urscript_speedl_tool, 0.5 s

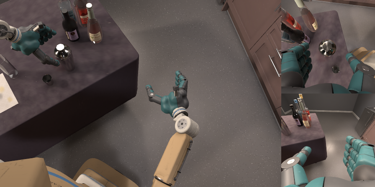R 162 1026 443, -24 46 86, 96 0 27, 119, tips 0 -74 181, 43 71 184, 14 71 184, -14 71 184, -43 71 184. L -379 1002 608, 46 86 21, 40 1 -92, 124, tips 0 76 180, 43 -74 184, 14 -74 184, -14 -74 184, -43 -74 184. Camera 1225, 5 93 36, 100 -5 0

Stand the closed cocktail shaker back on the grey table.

speedl(in_tool([0.000, 0.000, 0.000, 0.00, 0.00, 0.00]), a=5) # right
rq_move(59) # right
set_thumb([0.000, 0.000, 0.000]) # right
set_index([0.000, 0.000, 0.000]) # right
set_middle([0.000, 0.000, 0.000]) # right
set_ring([0.000, 0.000, 0.000]) # right
set_little([0.000, 0.000, 0.000]) # right
speedl(in_tool([-0.016, -0.001, -0.152, 0.00, 0.00, 0.00]), a=5) # left
rq_move(50) # left
set_thumb([0.000, 0.000, 0.000]) # left
set_index([0.000, 0.000, 0.000]) # left
set_middle([0.000, 0.000, 0.000]) # left
set_ring([0.000, 0.000, 0.000]) # left
set_little([0.000, 0.000, 0.000]) # left
